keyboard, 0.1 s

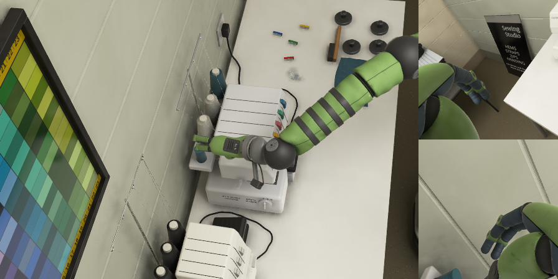R -163 1416 929, -27 80 53, -91 -39 13, 64, tips 15 2 145, 23 81 144, 6 80 143. L 376 1282 604, 0 100 0, 66 0 75, 118, tips 15 27 141, 23 -110 144, 6 -110 144. Camera 1751, -11 82 56, 99 13 0

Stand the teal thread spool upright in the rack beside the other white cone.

esc
